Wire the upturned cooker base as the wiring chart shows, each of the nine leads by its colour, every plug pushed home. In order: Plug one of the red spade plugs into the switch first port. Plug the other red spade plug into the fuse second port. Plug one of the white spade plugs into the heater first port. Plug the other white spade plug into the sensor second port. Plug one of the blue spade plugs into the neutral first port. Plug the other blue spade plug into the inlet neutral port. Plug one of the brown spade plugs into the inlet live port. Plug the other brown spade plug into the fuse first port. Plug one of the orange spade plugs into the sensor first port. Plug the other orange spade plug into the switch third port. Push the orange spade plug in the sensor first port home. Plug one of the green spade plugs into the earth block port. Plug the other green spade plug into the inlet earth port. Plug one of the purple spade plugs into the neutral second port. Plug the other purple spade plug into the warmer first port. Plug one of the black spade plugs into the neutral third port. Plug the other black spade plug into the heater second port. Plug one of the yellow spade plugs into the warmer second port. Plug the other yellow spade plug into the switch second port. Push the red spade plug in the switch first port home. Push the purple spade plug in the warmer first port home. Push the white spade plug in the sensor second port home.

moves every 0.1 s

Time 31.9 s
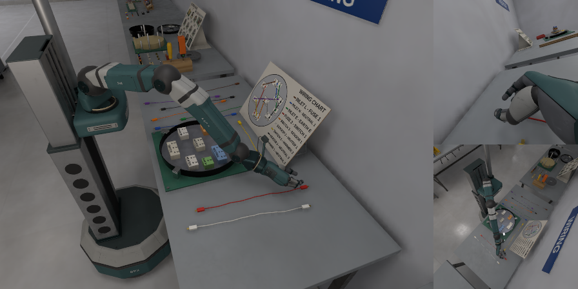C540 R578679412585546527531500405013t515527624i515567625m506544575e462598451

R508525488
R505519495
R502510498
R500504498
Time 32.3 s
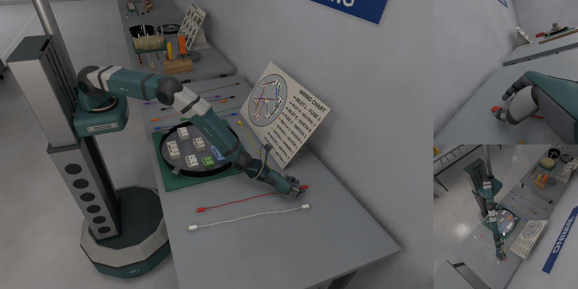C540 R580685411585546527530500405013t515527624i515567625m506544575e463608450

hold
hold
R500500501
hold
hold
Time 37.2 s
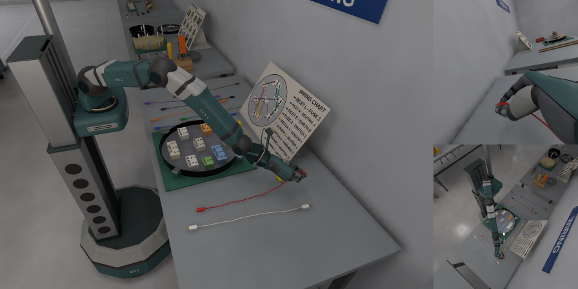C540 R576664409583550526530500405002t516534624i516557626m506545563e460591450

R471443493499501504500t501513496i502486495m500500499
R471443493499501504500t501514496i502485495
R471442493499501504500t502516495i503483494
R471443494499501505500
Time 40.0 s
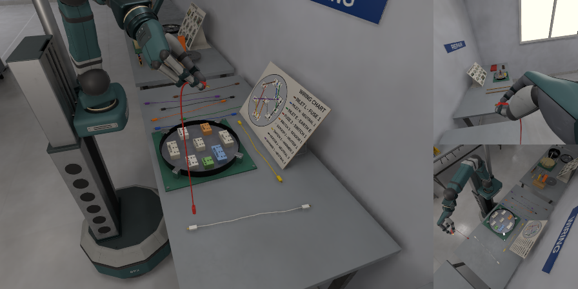C540 R494556363573568494491500400002t517534625i516557626m507545563e400533463

hold
hold
hold
hold
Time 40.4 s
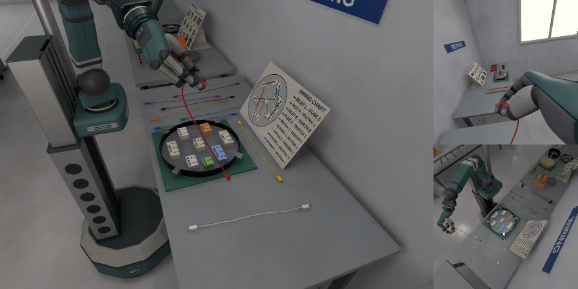C540 R494556363573568494491500400002t517534625i516557626m507545563e400533463

hold
hold
hold
hold
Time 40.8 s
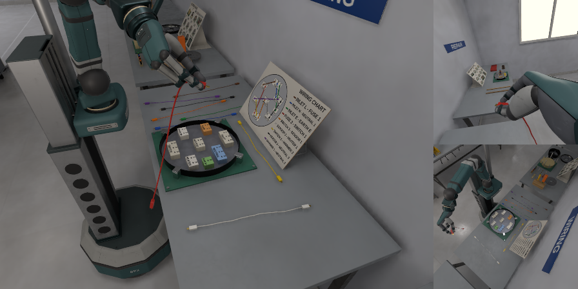C540 R494556363573568494491500400002t517534625i516557626m507545563e400533463

B500500501
B500500505
B500500514
B500500526
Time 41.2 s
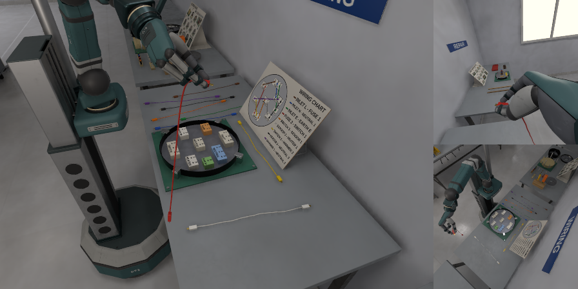C540 R497556366574568496494500400002t517534625i516557626m507545563e400533464

B500500537
R500500501 B500500547
B500500555
B500500564
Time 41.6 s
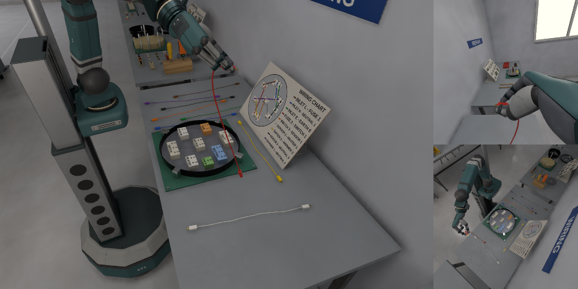C540 R511556385574568506508500400002t517534625i516557626m507545563e401533468

R501500501 B500500571
B500500577
B500500580
B500500583
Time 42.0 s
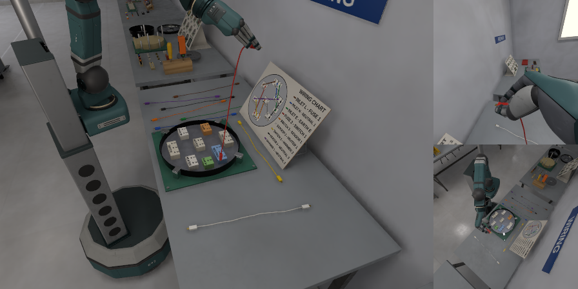C540 R528556419570567522530500404002t517534625i516557626m507545563e403533475

B500500584
B500500583
B500500581
B500500578
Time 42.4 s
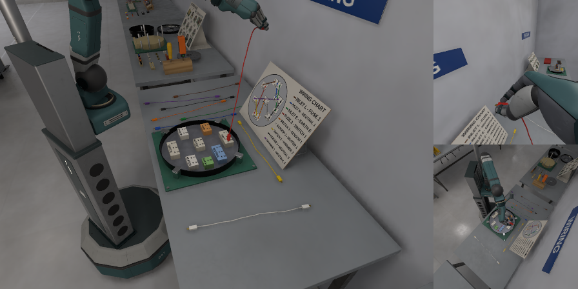C540 R538556458563568538551500414002t517534625i516557626m507545563e403533483

B500500573
B500500566
B500500558
B500500550
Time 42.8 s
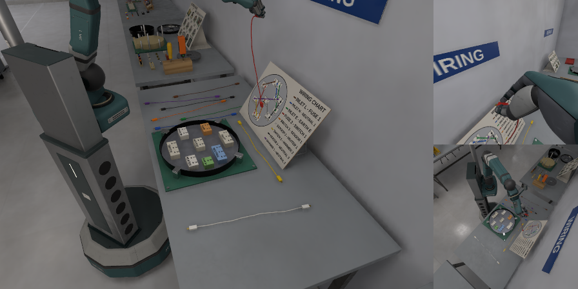C540 R539556489555568549566500425002t517534625i516557626m507545563e401533489

R500499499 B500500540
B500500529
R500500499 B500500518
hold
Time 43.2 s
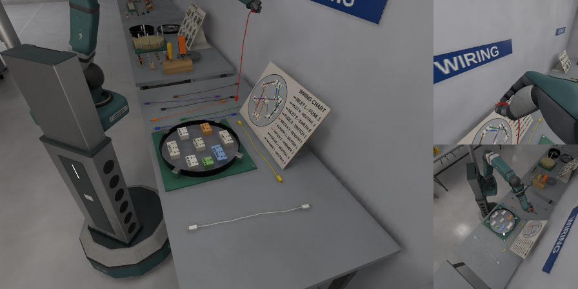C540 R537556501551568553571500430002t517534625i516557626m507545563e400533492

R500500499 B497500503
B491500504
B485500508
B480500512
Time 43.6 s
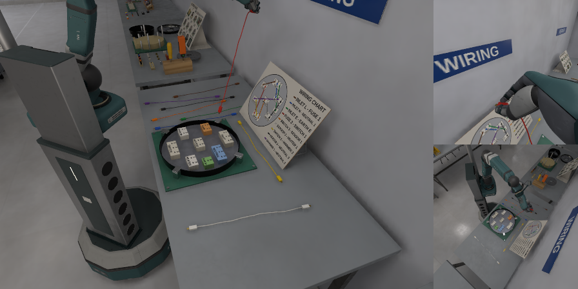C540 R535556500551568554572500431002t517534625i516557626m507545563e399533489

B474500515
B468500519
B463499522
R499500500 B458499526
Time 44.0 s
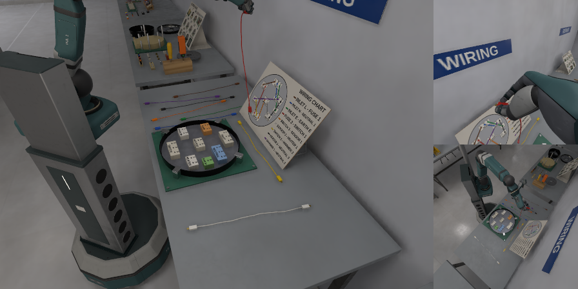C540 R529556496548568556576500435002t517534625i516557626m507545563e394533479

B453499528
R500500500t499509498i501492498m500500501 B448499530
B444498533
B440498536
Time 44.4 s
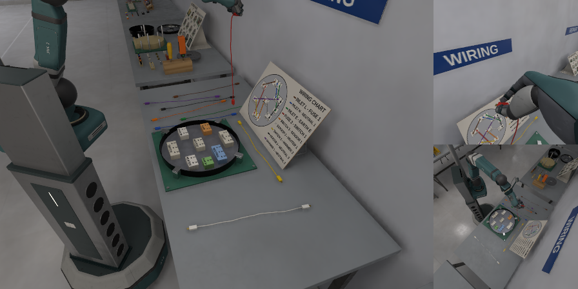C540 R519556491542568560582500442002t516535625i516558627m507545564e386533462

B437498537
B433498538
Rt501508497 B430497541
B428497543
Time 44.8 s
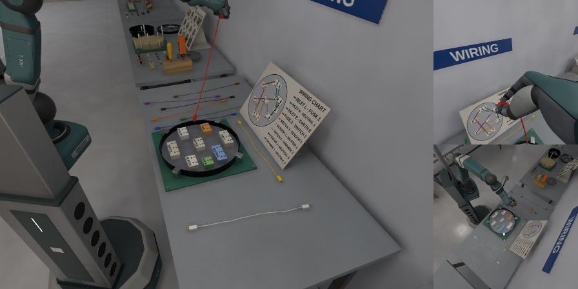C540 R507556481535568565588500452002t516535625i516558627m507545564e379533438

B426497543
B424497543
R500500500 B422497545
B422496546
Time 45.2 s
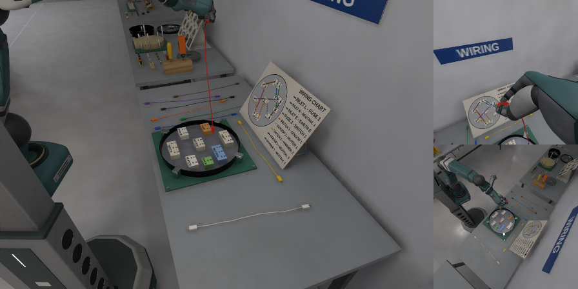C540 R495556469527568569593500464002t516535624i516558627m507545564e373533410

B421496546
B422496545
B422497543
B423497544
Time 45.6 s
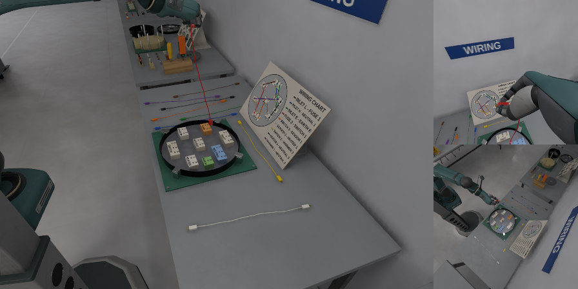C540 R485556455517568572597500476002t516535624i516558627m507545564e372533381

B424497544
B426497544
B429497541
Rt502507498i502490497 B432497540
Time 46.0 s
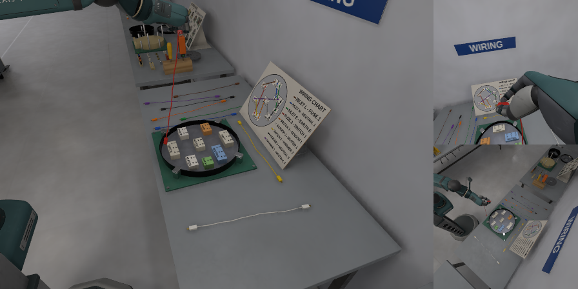C540 R477556441508567573599500489002t516535624i516558627m507545564e374533353

B435497538
B438498535
B442498532
B446498531
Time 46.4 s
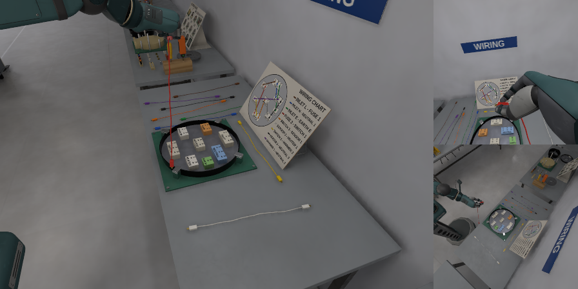C540 R472556429501567574600500499002t517534624i516558627m507545564e378533330

R500500501 B450498529
B455498525
B460499522
B466499518
